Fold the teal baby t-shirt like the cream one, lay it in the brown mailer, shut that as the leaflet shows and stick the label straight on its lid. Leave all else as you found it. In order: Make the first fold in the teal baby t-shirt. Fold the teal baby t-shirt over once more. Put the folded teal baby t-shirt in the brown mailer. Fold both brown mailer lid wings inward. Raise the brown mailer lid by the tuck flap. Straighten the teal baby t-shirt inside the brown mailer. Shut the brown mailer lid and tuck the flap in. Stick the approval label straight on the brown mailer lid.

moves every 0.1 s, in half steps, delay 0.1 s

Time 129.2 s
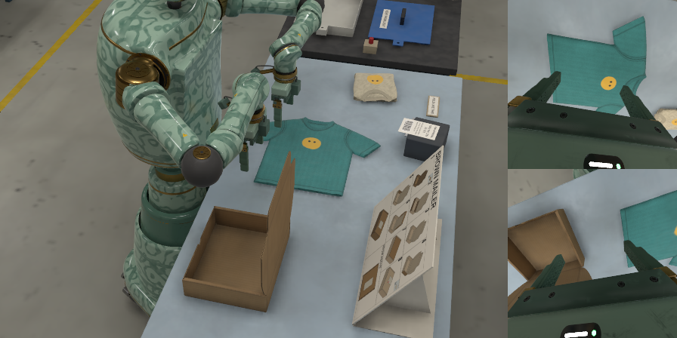C541 R497788596500600500532500595110e471738529 L520798657500600501532499595110e541743725

hold
B500503500
B499511500
B498522500
R500498506 L500500506 B497532500
B496541500
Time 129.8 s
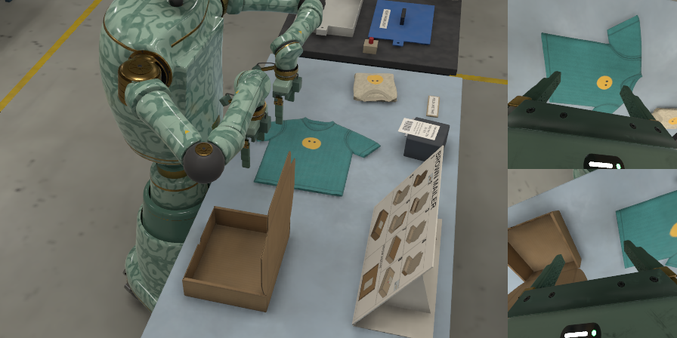C541 R499788604500600500532500595110e473738537 L522798665500600501532499595110e543743733

B495547500
B495550500
B495551500
B495549500
B496544500
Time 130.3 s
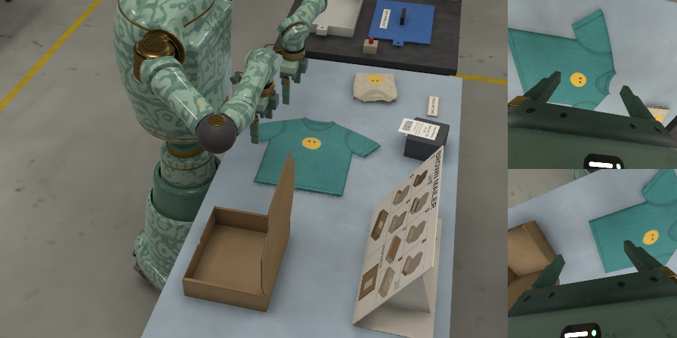C541 R505788630499600500532500595110e479738563 L528798691500600501532500595110e549743759

B497538500
B497529500
B498519500
hold
hold
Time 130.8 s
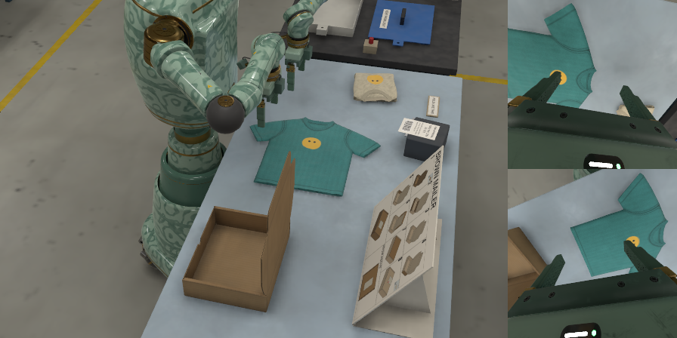C541 R508788643499600500532501595110e482738576 L531798704500600500532500595110e552743772

hold
R501502499500502500496 L501500499500502500496 B500501500
R504502501500504500491 L503502503500504500491
R507506498500508500500 L506506500500508500500
R508512491500512500496 L508510494500512500496
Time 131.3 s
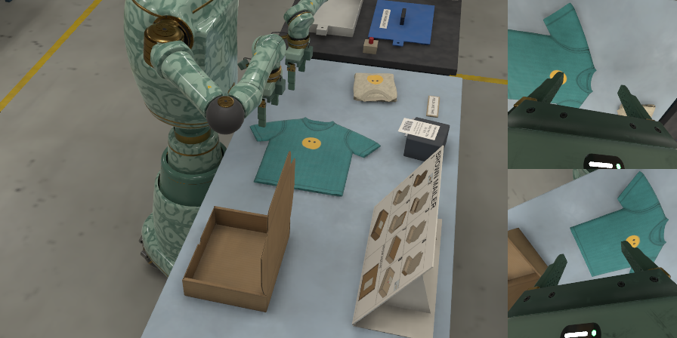C541 R509789643499600500535500594101e482738576 L532799704500600501535500594101e552744772

R512516487500516500500 L512512493500516500500
R517518488500518500496 L515514495500518500496
R521522489500522500500 L517516497500522500500
R522526485500524500495 L518518492499524499495
R525528482499528499500 L521522489499526499500
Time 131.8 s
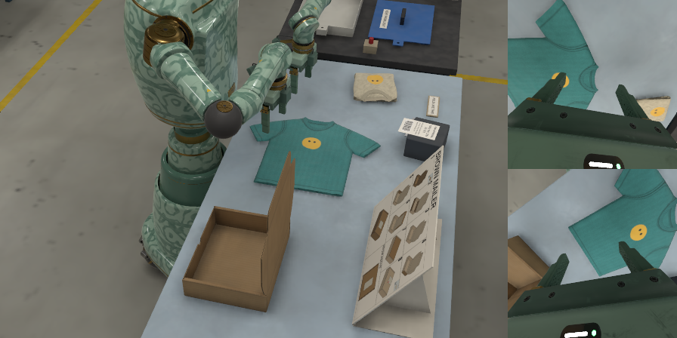C541 R514795639499600500552500586088e480742575 L536803702500600501551500586088e551748772

R525530482499530499496 L524524489500530500496
R528530482500532500500 L525524491500532500500
R529532481501532499495 L528524491500532500495
R533534479501534499500 L528528488499534499500
R532536478500536500496 L528528488499536499496e490532490
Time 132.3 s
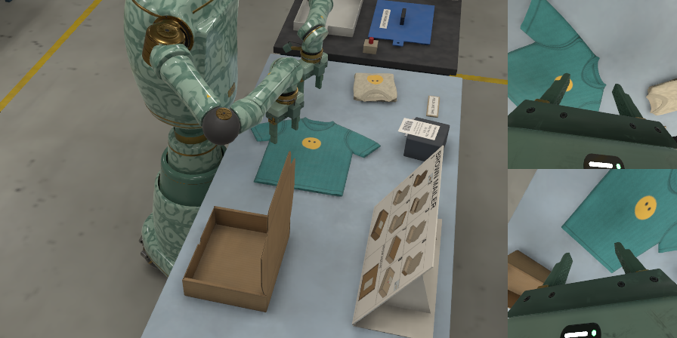C541 R522804634499600500575500567079e479747576 L543810699499600500574500567079e550755770

R533536479500536500500 L529528489501536499500e490532490
R535536478499536499496 L529528489501536499496e491526489
R533538476499536499500 L528530488499538499500
R533538476501536499495 L528530488499538499495
R533536479501538499500 L529528489500536500500
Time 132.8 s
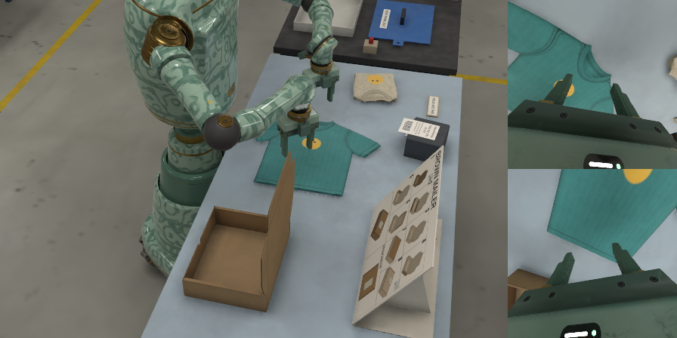C541 R531814628499600500593501538066e479754578 L551818696500600501593500538066e547762767

R533536479499536499496 L531528488500536500496
R532536478499534499500e503530514 L528528488499536499500
R530534479500534500496 L527526489499534499496
R528532482500532500500 L525524491499532499500
R528530482500530497495 L525522491499530499495
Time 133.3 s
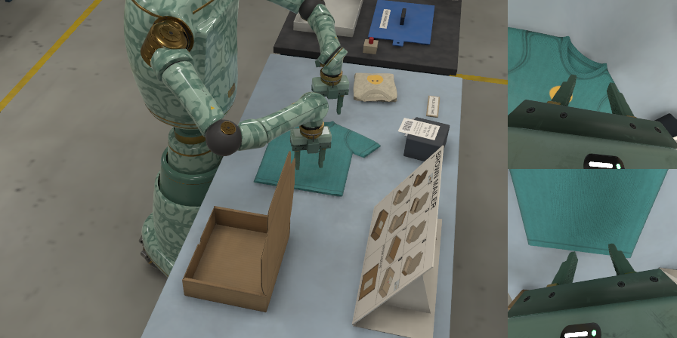C541 R539824622499600500600501506058e480760582 L559825692500600500600500506058e546766763

R526528484500528497500 L522522491500528500500
R524524484500526500496 L520520491500526500496
R521522487500524500500 L518518492499522499500
R518520490499520499495e510500510 L517514494499520499495
R515516490499516499500e509496505 L513512495500518500500
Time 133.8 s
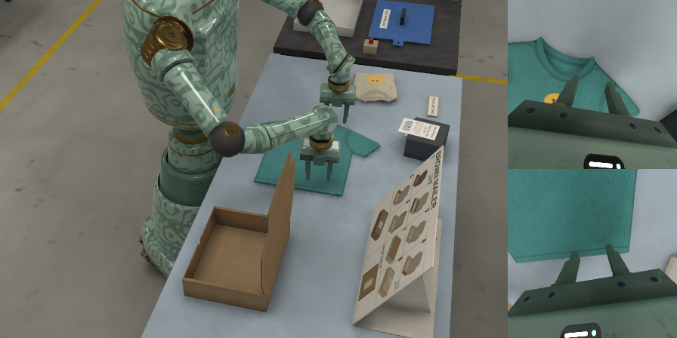C541 R546831618500600500599500483044e482763585 L565831690500600500599500483044e544769759

R511512491500512500496 L508510497501514499496
R507510496500510500500 L506508497501508499500
R506504497 L504504498499506499500
hold
hold
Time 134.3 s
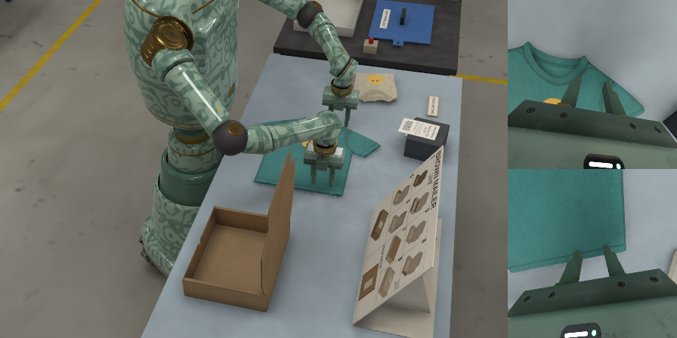C541 R548833617500600500597500476040e484764587 L567833690500600500597500475040e544770757

hold
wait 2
R497500500500502500500
R497498500 L499498499
hold
hold
